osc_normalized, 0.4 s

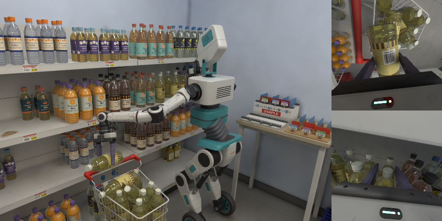R 611 -280 1138, 97 15 -21, 16 -99 0, 60. L 149 783 756, -33 15 -93, -90 -36 25, 81. Base. Camera -948 1375 1423, 70 -66 -28, -68 -73 3

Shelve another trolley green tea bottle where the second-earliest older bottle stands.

[0.000, 0.000, 0.000, 0.000, 0.000, 0.000, 0.06, -0.032, 0.092, 0.386, 0.155, 0.066, -0.004, -0.12, 0.000, 0.000, 0.000]
